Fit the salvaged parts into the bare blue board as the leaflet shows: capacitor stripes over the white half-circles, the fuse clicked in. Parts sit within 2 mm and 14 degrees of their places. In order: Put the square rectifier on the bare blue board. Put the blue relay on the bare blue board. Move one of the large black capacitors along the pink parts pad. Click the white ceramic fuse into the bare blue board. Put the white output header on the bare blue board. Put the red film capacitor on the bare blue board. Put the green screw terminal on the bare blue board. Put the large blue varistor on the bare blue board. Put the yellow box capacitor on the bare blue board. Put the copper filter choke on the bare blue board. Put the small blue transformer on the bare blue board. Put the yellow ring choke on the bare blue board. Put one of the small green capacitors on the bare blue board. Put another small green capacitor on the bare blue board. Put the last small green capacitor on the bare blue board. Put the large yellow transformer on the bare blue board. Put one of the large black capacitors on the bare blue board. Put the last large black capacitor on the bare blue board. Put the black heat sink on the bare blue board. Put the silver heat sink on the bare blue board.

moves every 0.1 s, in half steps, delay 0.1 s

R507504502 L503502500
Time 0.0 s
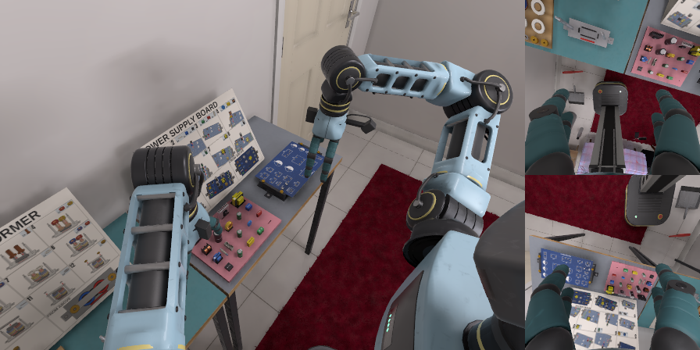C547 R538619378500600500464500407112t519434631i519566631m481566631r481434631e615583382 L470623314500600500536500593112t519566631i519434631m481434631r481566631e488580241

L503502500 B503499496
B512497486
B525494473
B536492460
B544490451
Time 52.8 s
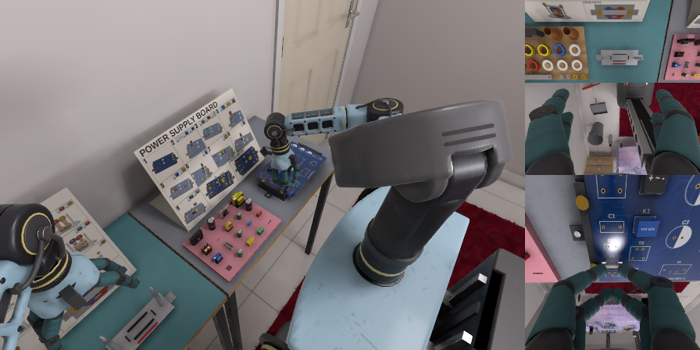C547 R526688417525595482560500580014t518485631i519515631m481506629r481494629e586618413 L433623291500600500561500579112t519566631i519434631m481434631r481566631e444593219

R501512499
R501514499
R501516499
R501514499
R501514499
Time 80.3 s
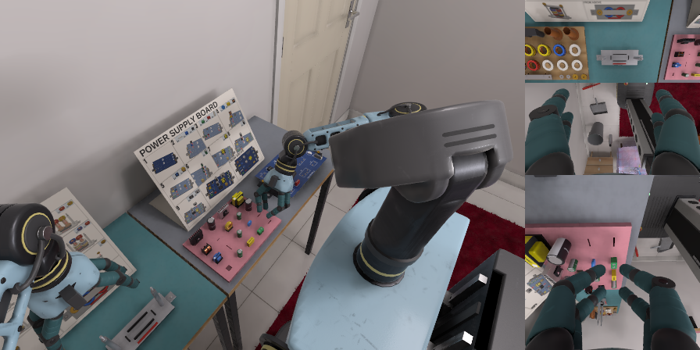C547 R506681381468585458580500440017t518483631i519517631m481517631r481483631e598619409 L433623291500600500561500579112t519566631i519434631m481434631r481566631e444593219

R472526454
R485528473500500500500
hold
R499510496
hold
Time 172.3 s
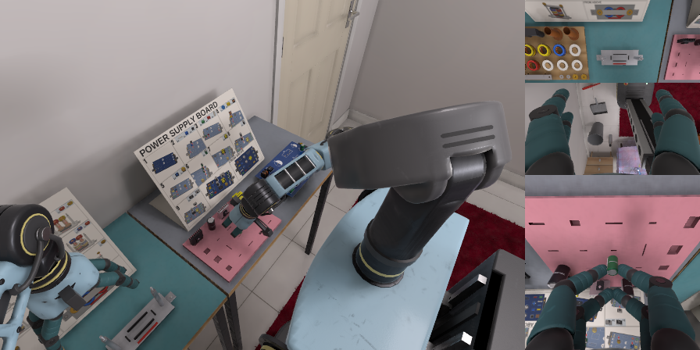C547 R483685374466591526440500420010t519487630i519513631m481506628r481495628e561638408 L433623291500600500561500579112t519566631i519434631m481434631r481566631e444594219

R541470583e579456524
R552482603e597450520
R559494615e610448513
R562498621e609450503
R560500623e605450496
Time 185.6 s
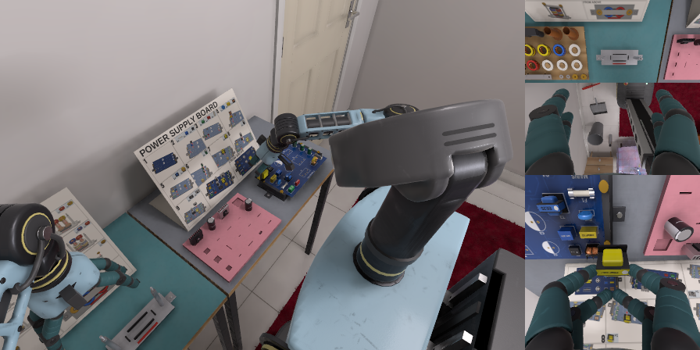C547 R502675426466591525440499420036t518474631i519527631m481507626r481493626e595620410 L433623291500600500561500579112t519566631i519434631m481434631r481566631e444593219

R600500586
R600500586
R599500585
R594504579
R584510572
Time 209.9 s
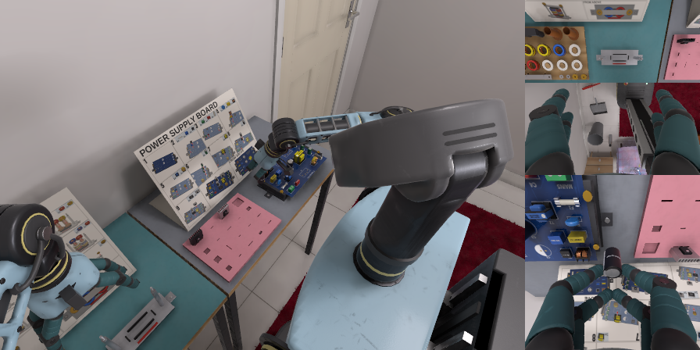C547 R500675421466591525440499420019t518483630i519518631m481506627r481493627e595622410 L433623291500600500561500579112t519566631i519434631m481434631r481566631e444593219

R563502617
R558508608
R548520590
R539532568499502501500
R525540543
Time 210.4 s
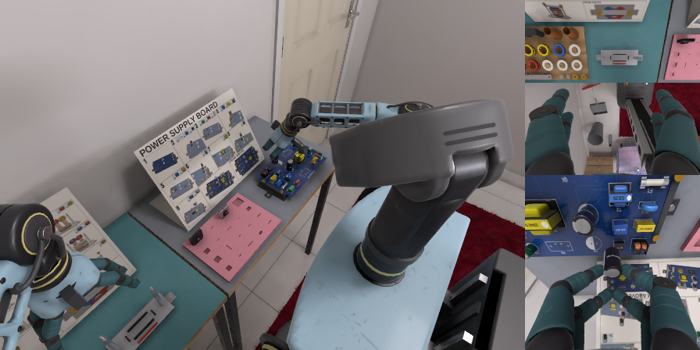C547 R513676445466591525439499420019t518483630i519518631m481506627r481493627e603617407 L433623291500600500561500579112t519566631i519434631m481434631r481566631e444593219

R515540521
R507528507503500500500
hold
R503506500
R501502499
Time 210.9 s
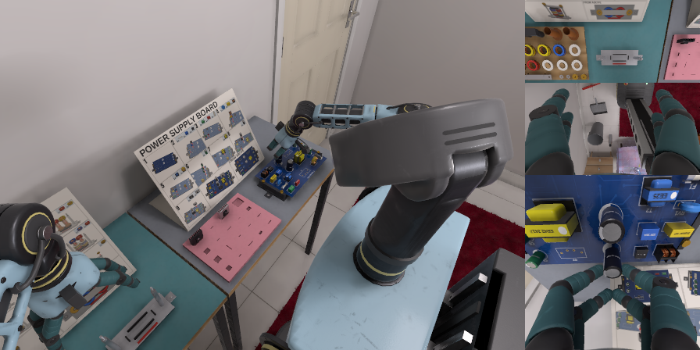C547 R516682451465591525439498421019t518483630i519518631m481506627r481493627e604618407 L433623291500600500561500579112t519566631i519434631m481434631r481566631e444593219

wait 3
R500502497
R500506497
R500508497
R501510499499500499500
R501510499
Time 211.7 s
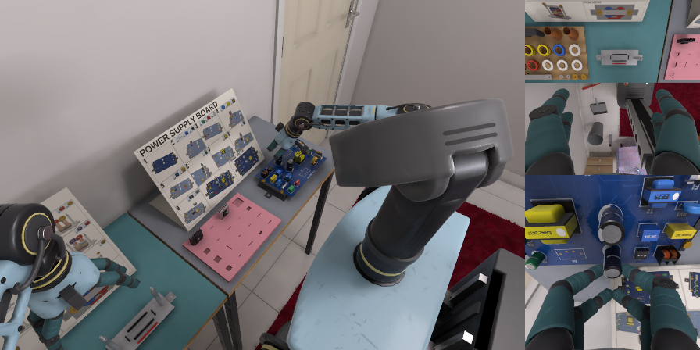C547 R516683451465590525439498421019t518483630i519518631m481506627r481493627e603618407 L433623291500600500561500579112t519566631i519434631m481434631r481566631e444593219

R501508499
hold
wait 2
Rt500505498i500491497m500498499r500502499
Rt501500500i500500499m500501500r500500501
Rt500498500i500502500m500502500r500498500
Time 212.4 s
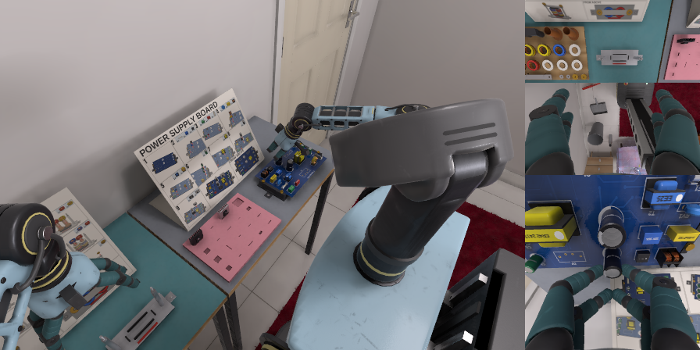C547 R516684451466591524439498421019t518483630i519518631m481506627r481493627e603619407 L433623291500600500561500579112t519566631i519434631m481434631r481566631e444593219

Rt500496500i500504500m500504500r500496500
hold
Rt500498500
Rt500501500i500501500m500507502r500493502
Rt500501500i500499500m500509503r500491503
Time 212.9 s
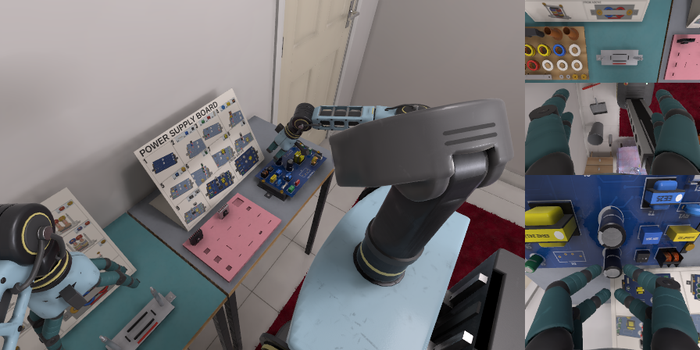C547 R516684451466591524439498421027t519478631i519522631m481510627r481490627e603619407 L433623291500600500561500579112t519566631i519434631m481434631r481566631e444593219

R501492499i500499500m500509503r500491503
R501474499t500499500
R496454493t500488500i500511500m500515501r500485501
R486438480
R468440458t500491500
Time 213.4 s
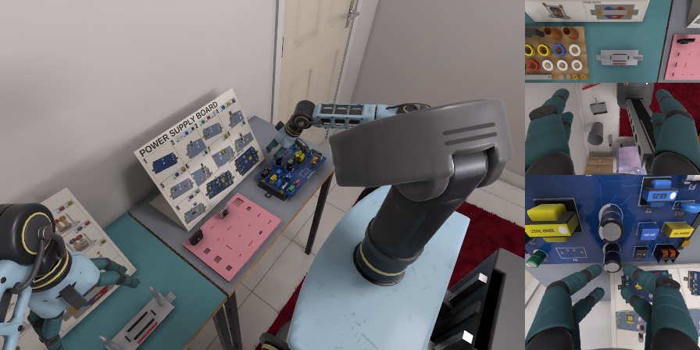C547 R516681451466591524439498421030t519476631i519523631m481521631r481478631e603618407 L433623291500600500561500579112t519566631i519434631m481434631r481566631e444593219

R449456433e477498511
R432474413
R422488400
R420496394
R418500393
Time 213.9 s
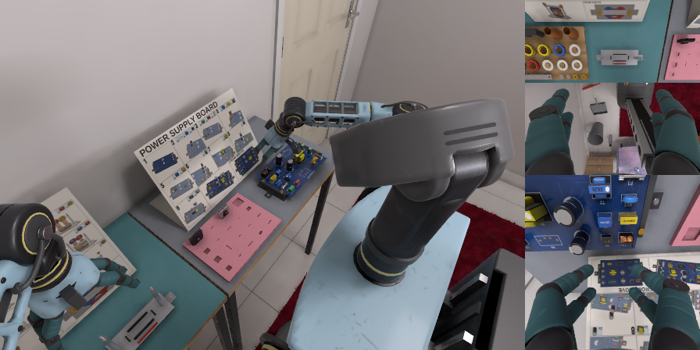C547 R505672438466591524439499421049t519468631i519532631m481532631r481468631e599618409 L433623291500600500561500579112t519566631i519434631m481434631r481566631e444593219

R418500393
R418502393500498500500
R418502393
R418502393501498501500
R418500393e388524494
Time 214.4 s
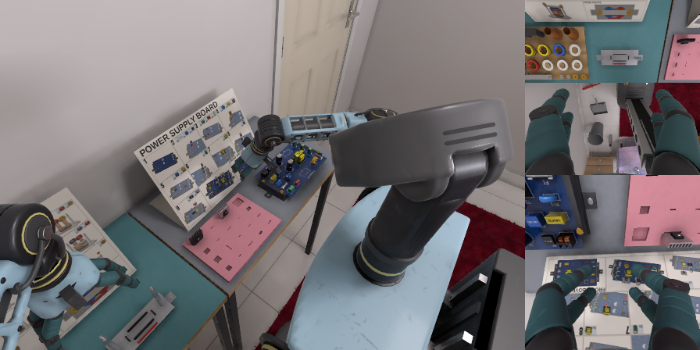C547 R487672416466591524439499421049t519467631i519532631m481532631r481468631e582626412 L433623291500600500561500579112t519566631i519434631m481434631r481566631e444593219

R418500393e386518488
R418500393
R420500394
R420500394
R420500394500498500500
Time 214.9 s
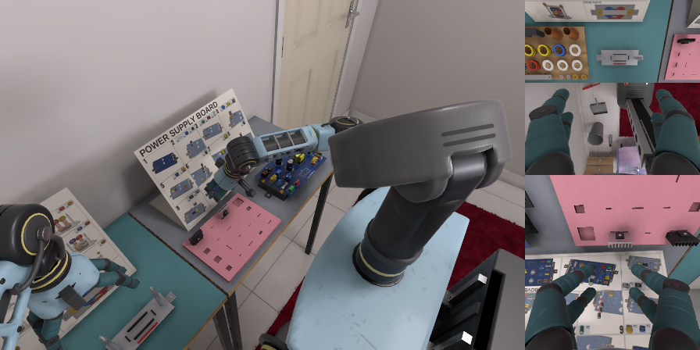C547 R470672393466591525439499420049t519467631i519532631m481532631r481468631e558631409 L433623291500600500561500579112t519566631i519434631m481434631r481566631e444593219

R424504398
R429510407
R442522423501500501500
R458536443
R475546463
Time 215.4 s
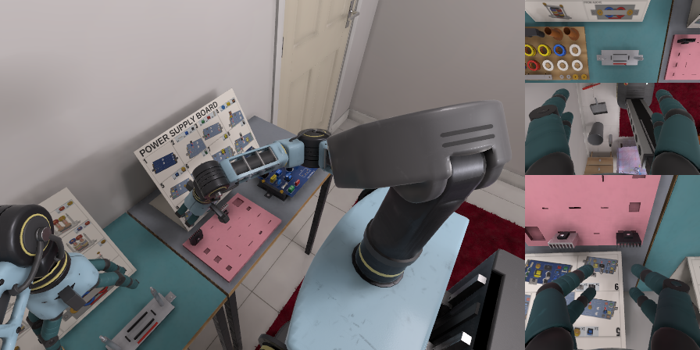C547 R453673373467591525440500420049t519467631i519532631m481532631r481468631e537634399 L433623290500600500561500579112t519566631i519434631m481434631r481566631e444593219

R489546483
R497536494
R503522500
hold
hold
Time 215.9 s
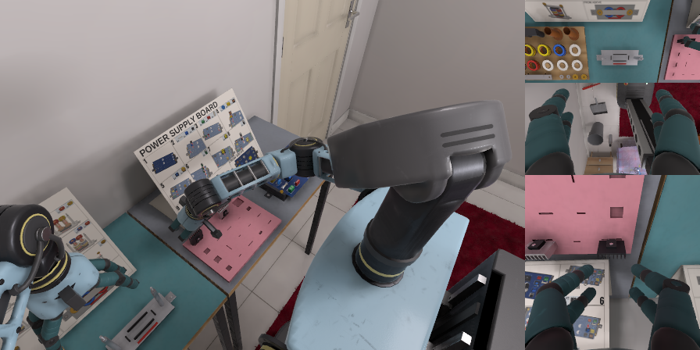C547 R450681368466591526440500420049t519467631i519532631m481532631r481468631e533637394 L433623291500600500561500579112t519566631i519434631m481434631r481566631e444593219

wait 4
R504500501
hold
hold
hold
R503516503
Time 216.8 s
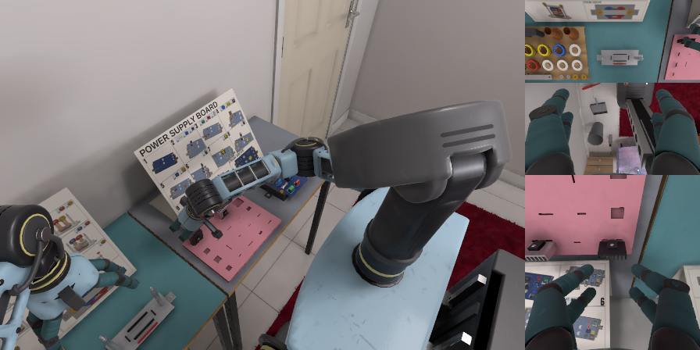C547 R450681369466591525440500420049t519467631i519532631m481532631r481468631e534637395 L433623291500600500561500579112t519566631i519434631m481434631r481566631e444593219

R503530503
R503538503
R503536500
R503528500
R503518500
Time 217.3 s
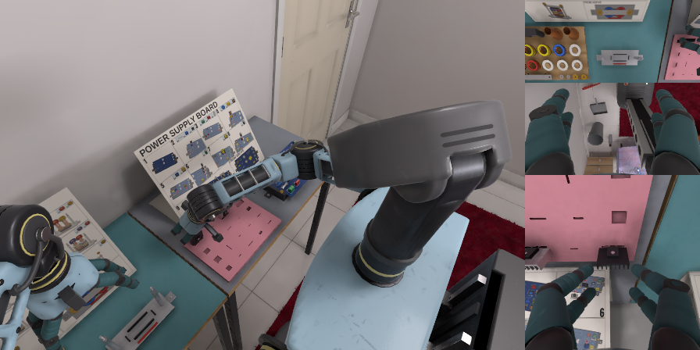C547 R450687369466591525440500420049t519467631i519532631m481532631r481468631e535639394 L433623291500600500561500579112t519566631i519434631m481434631r481566631e444593219

hold
hold
hold
Rt500512500i500488500m500489500r500511500
hold
Rt500501500i500497500m500497500r500503500
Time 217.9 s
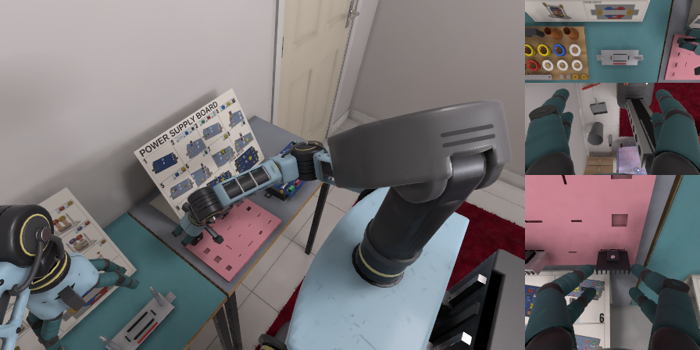C547 R450688369466591525440500420045t519470631i519531631m481530631r481469631e535640394 L433623291500600500561500579112t519566631i519434631m481434631r481566631e444593219

Rt500503498i500491497m500495498r500505498
Rt500507497i500484495m500490496r500510496
Rt500510497i500483495m500488496r500513496
R503498500t500512497i500482495m500489497r500512497
R503494500t500512498
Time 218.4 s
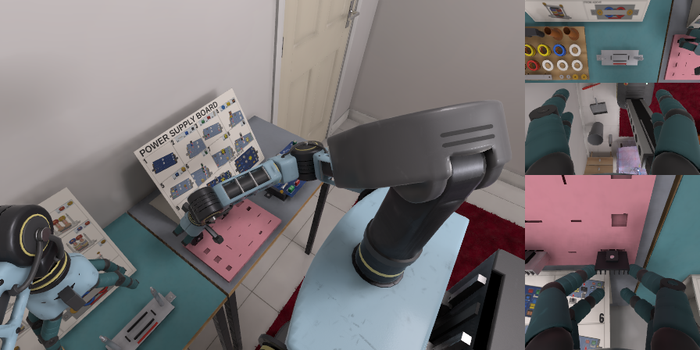C547 R450688369466591525440500420039t519472630i519527631m481517628r481483628e535640394 L433623290500600500561500579112t519566631i519434631m481434631r481566631e444593219

R503488500r500503500
R503482500r500501500e494482506
R503482500
hold
hold
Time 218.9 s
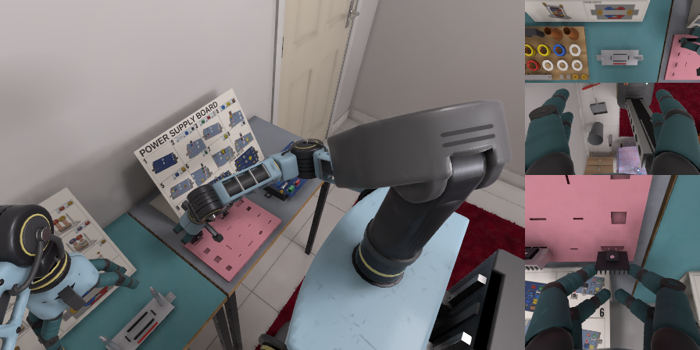C547 R450686369466591525440500420038t519473631i519527631m481511626r481490627e534638395 L433623291500600500561500579112t519566631i519434631m481434631r481566631e444593219

hold
hold
R504482501
R507464504
R524450519
R545448535
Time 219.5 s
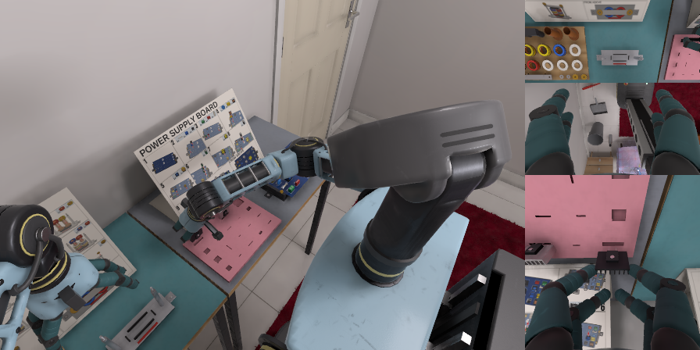C547 R450683369466591525440500420038t519473631i519527631m481511626r481490627e534637395 L433623291500600500561500579112t519566631i519434631m481434631r481566631e444593219

R571462556
R591478571
R603492581
R610498585
R612502587
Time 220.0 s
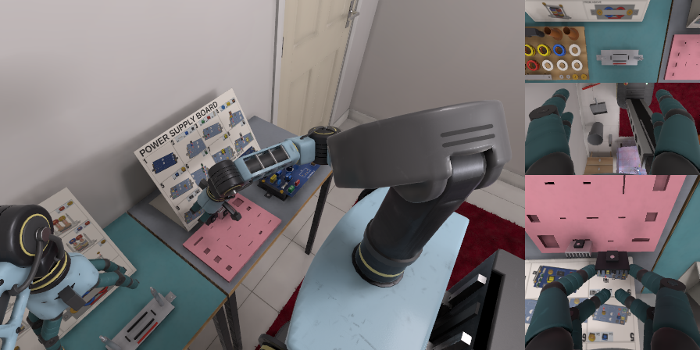C547 R464675380465590525440499420038t519473631i519527631m481511626r481490627e549634405 L433623291500600500561500579112t519566631i519434631m481434631r481566631e444593219

R612502587e631468535
R612504587e634462523
R612502587e634454512
R612504587500500497500
R612502587
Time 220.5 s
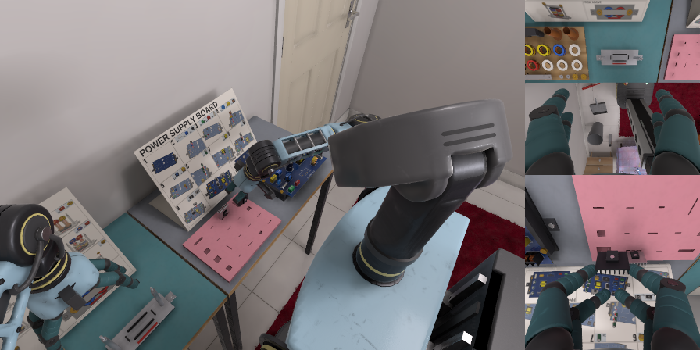C547 R487675398465590525440499420038t519473631i519527631m481511626r481490627e577628412 L433623291500600500561500579112t519566631i519434631m481434631r481566631e444593219

R610502585
R610502585
R609500584501502499500
R609500584
R609500584
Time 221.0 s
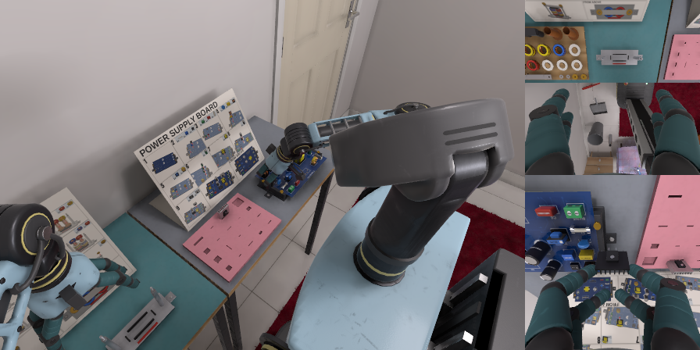C547 R510675416466591525440500420038t519473631i519527631m481510626r481490627e604616407 L433623291500600500561500579112t519566631i519434631m481434631r481566631e444593219

R609502584500500497500
R602504579
R592510572
R575522558501502499500e530476471
R559532546e519490482
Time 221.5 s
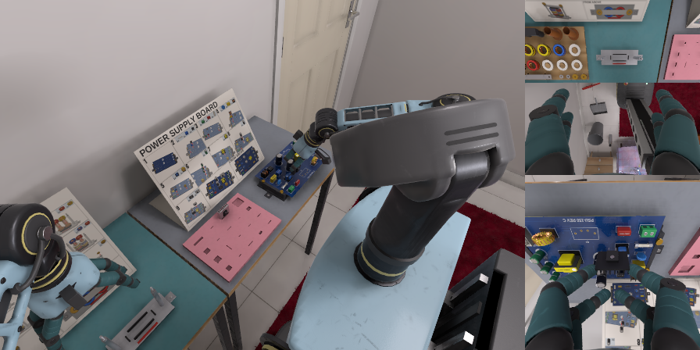C547 R531676433467591525440500420038t519473631i519527631m481510626r481490627e619604397 L433623291500600500561500579112t519566631i519434631m481434631r481566631e444593219

R538538527e507500493
R521538513
R510528504
hold
hold
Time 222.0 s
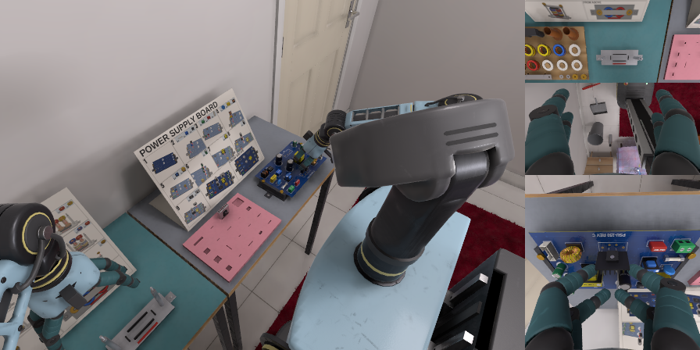C547 R539683440467591526439501421038t519473631i519527631m481510626r481490627e621604395 L433623291500600500561500579112t519566631i519434631m481434631r481566631e444593219

hold
hold
hold
R500500497
R499500496
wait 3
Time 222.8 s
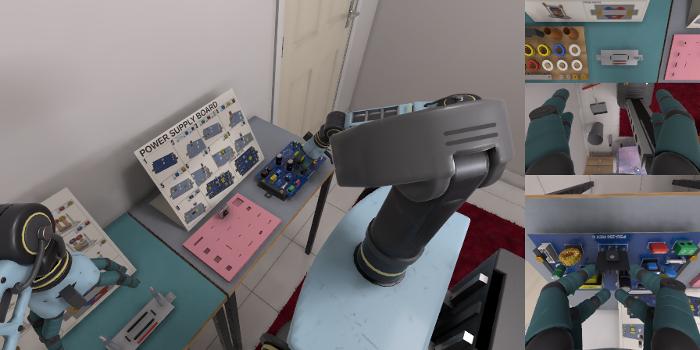C547 R539683440468591526439501421038t519473631i519527631m481510626r481490627e621604395 L433623291500600500561500579112t519566631i519434631m481434631r481566631e444593219

R500502497
R500504497
R500506497500498500500
R501508499
R501508499
R501510499
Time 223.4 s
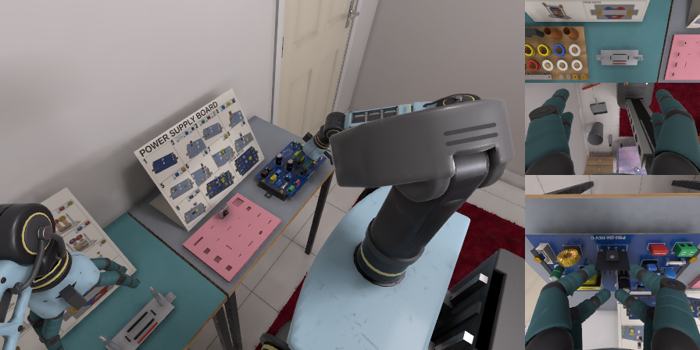C547 R539684440468591526440501420038t519473631i519527631m481510626r481490627e621604396 L433623291500600500561500579112t519566631i519434631m481434631r481566631e444593219

hold
R500506497
hold
hold
R501502499
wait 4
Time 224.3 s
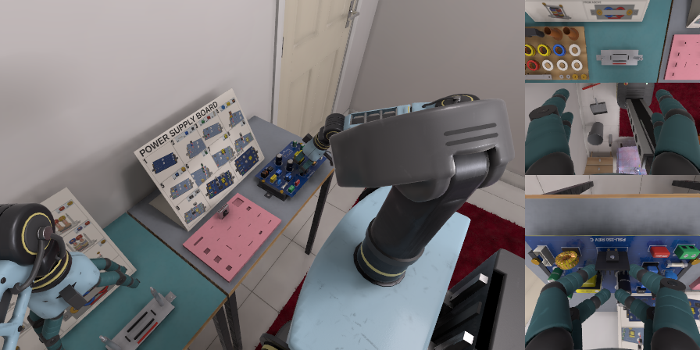C547 R539685440468591526440501420038t518473631i519527631m481510626r481490627e620604396 L433623291500600500561500579112t519566631i519434631m481434631r481566631e444593219

hold
R501504499
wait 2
Rt500506499i500491498
Rt501500500i500501500
Rt500498500i500502500m500502500r500498500
Rt500496500i500504500m500505500r500495500
R501502499t500494500i500505500m500513502r500486502
Rm500515503r500484503
Rt500500501i500501500m500514503r500486503
Rt500502500i500498500m500510503r500491502
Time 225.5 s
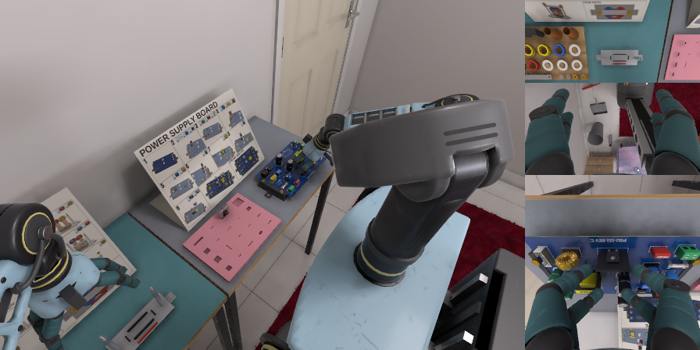C547 R539685440468591526440501420051t519466631i519533631m481523629r481477629e620604396 L433623291500600500561500579112t519566631i519434631m481434631r481566631e444593219

R500492497m500506502r500494501
R500474497
R493456493t500499500i500501500m500503501r500497501
R476444484i500501500m500503500
R454448467
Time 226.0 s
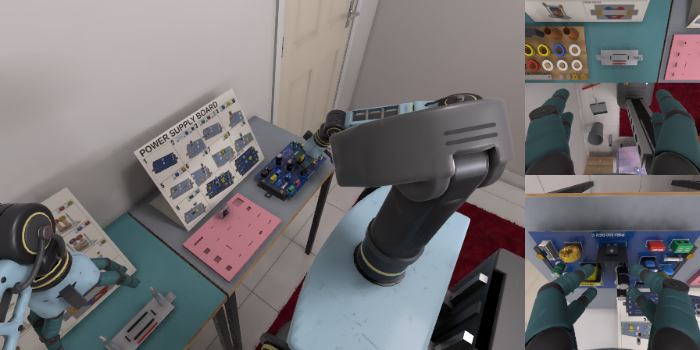C547 R539680439468591526440501420047t519468631i519532631m481531631r481469631e621603395 L433623291500600500561500579112t519566631i519434631m481434631r481566631e444593219

R426462449r500499500
R406478438
R395490429
R391498428500500503500
R391500425
